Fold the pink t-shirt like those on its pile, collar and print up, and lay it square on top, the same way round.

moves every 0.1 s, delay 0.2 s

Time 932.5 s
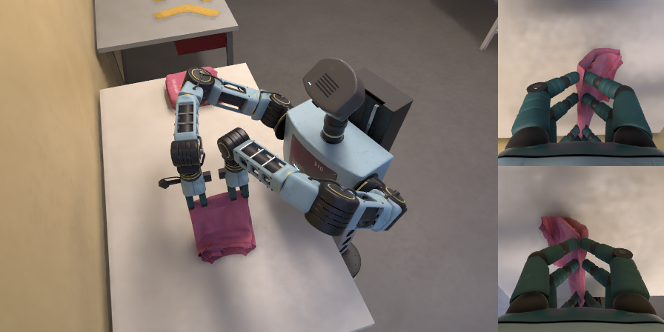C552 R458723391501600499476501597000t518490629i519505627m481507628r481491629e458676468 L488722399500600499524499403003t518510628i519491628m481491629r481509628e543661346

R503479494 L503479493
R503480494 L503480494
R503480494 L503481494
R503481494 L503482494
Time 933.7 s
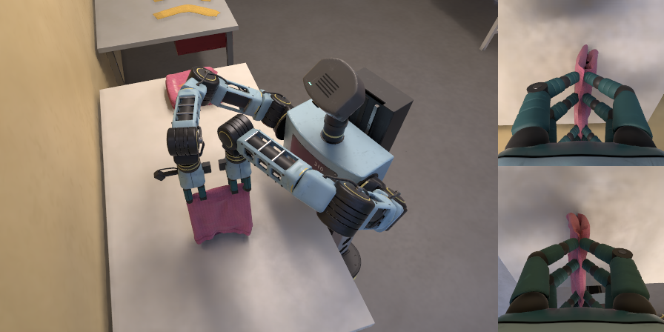C552 R460705386500600500476500597000t518490629i519505627m481507628r481491629e462669460 L490706393500600500524500403003t518510628i519491628m481491629r481509628e549656344

hold
L502499500
R501499500
R501494500e501492500 L502494500e499495499
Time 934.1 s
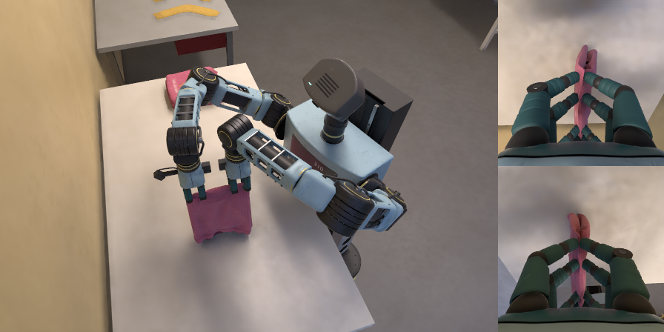C552 R460706386500600500476500597000t518490629i519505627m481507628r481491629e462669460 L490706393500600500524500403003t518510628i519491628m481491629r481509628e548656344

R502486500e501484500 L501486500e499487499
R502477500e501476499 L501477500501500500500e499479499
R502470500e501474498 L502470501e500475501
R501468500e501474498 L502469500e500474501
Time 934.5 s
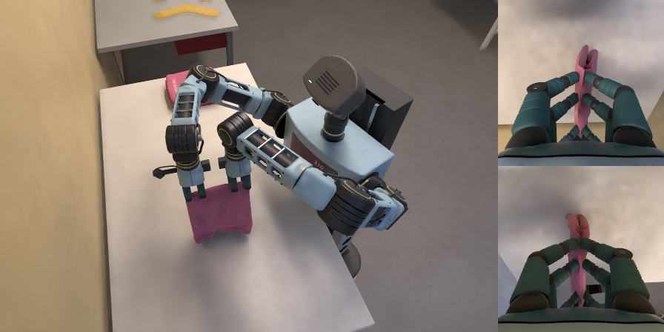C552 R460704386501600500476500597000t518490629i519505627m481507628r481491629e462667460 L490704393500600500524500403003t518510628i519491628m481491629r481509628e549655344

R501470500e501474498 L501471500e500475501
R501474500e500475499 L501474500e499476500
R501476500e500476499 L501476500e499476500
R501477500e499477500 L502477500e499476500
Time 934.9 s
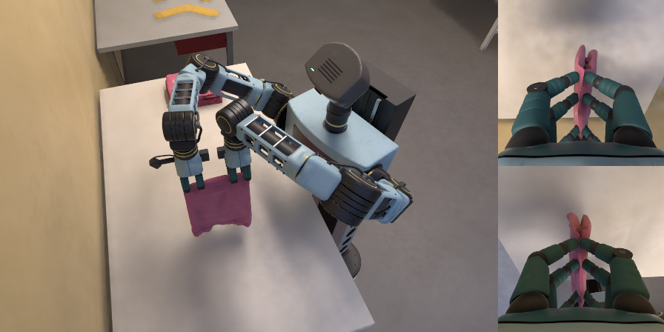C552 R460692386500600500476500597000t518490629i519505627m481507628r481491629e462658460 L490692393500600501524501403003t518510628i519491628m481491629r481509628e549645344

R501481501e498478500 L502481500e499477499
Re498485500 Le498485498
hold
R501499500
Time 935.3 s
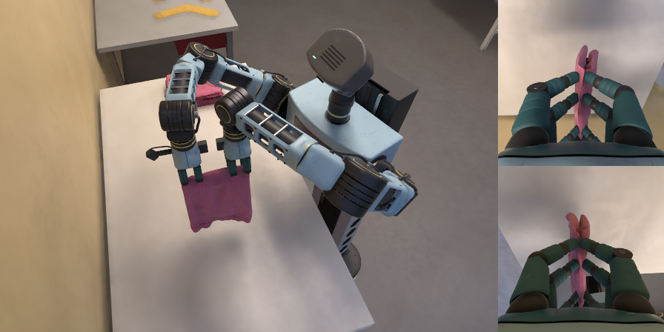C552 R460685386500600500476500597000t518490629i519505627m481507628r481491629e462649460 L490685393500600501524501403003t518510628i519491628m481491629r481509628e549637344

hold
hold
hold
R502499500
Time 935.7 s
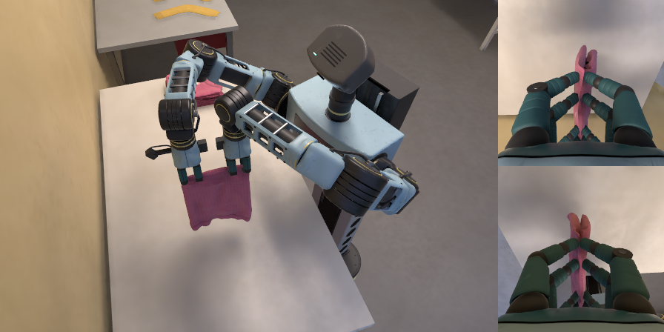C552 R460684386500600500476500597000t518490629i519505627m481507628r481491629e462647460 L490685393500600501524501403003t518510628i519491628m481491629r481509628e549635344

hold
L501499500
hold
hold
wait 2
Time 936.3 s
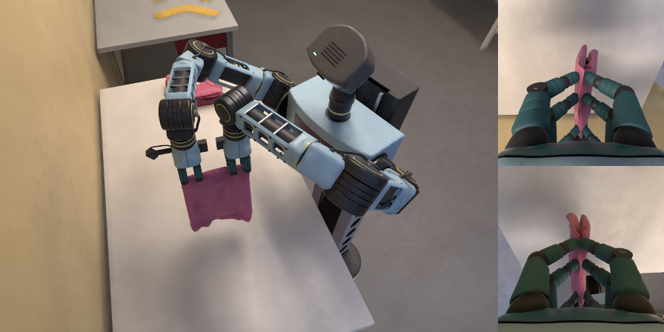C552 R460684386500600500476500597000t518490629i519505627m481507628r481491629e462647460 L490684393500600501524501403003t518510628i519491628m481491629r481509628e548635344

hold
R502499502500501500500 L503499501500501500500
R503499504500502500500 L504499502500502500500
R504498507500504501500 L505499503500504500500
R505498508500505501500 L505498503500504500500
R505498510500505500500 L506498504500505500500
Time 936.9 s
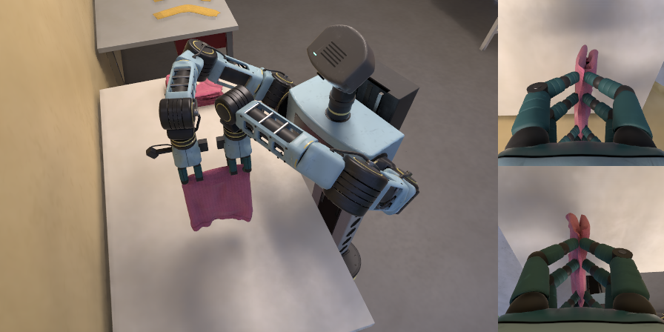C552 R460684387500600500477500597000t518490629i519505627m481507628r481491629e462647461 L490684394500600501523501403003t518510628i519491628m481491629r481509628e549635344

R505498510500506500500 L506498504500506500500
R506498512500506500500 L507499505500507500500
R506498513500507500500 L507499505500507500500
R507498514500508500500 L508498506500508500500
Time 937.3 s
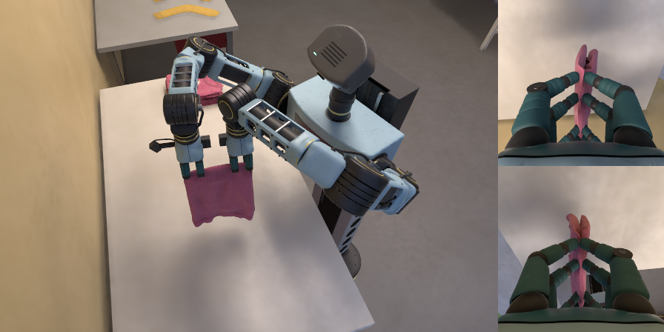C552 R461684390500600500484500599000t518490629i519505627m481508628r481491629e462647464 L492684395500600501517501401003t518510628i519491628m481491629r481509628e549635344

R507498515500509500500 L509498506500509500500
R508498516501509500500t501520489 L509498506500509500500
R509498517501509499500 L509498506500509500500
R509498518501510499500 L509498507500510500500
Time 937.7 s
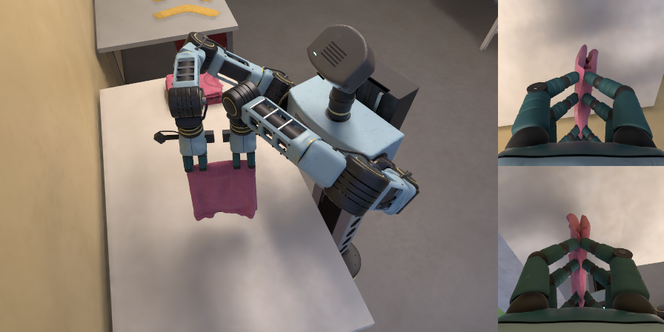C552 R463684394500600500492500600000t518490629i519505627m481508628r481491629e462647469 L494683397500600501508501400003t518510628i519491628m481491629r481509628e549635344

R510498518500510500500 L509498507500511500500
R510497519500511500500 L509498508500511500500
R510497519500511500500 L510498508500511500500
R511498520501511500500 L510498508500511500500
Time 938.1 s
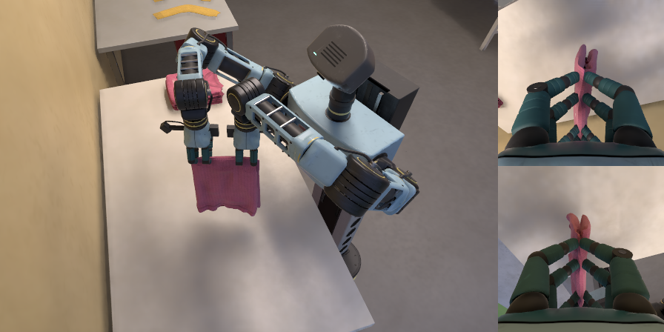C552 R466683401500600500506500600000t518490629i519505627m481507628r481491629e462647474 L497683399500600501495501400003t519510628i519491628m481491629r481509628e549635344

R511498520501511500500 L509498508500511500500
R511498520501511500500 L509497508500512500500
R511497520500512499500 L509497508500512500500
R512497520500512499500 L509498508500512500500
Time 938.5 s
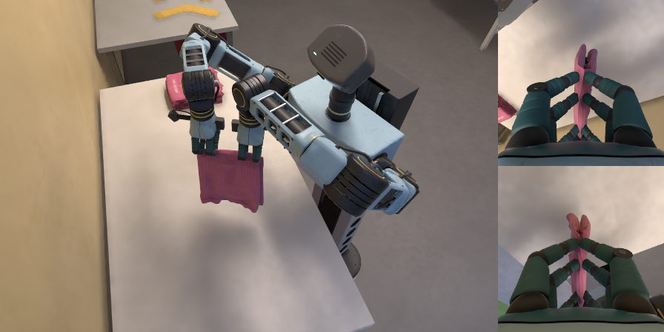C552 R469682408500600500519500598000t518490629i519505627m481508628r481491629e463647481 L499682402500600500481500402003t519510628i519491628m481491629r481509628e549635344

R512497520500511500500 L508498508500511500500
R512498519501511500500e506499516 L508498508500511500500
R512498518501511500500 L508498508500511500500
R512498517501510500500 L508498508501511500500
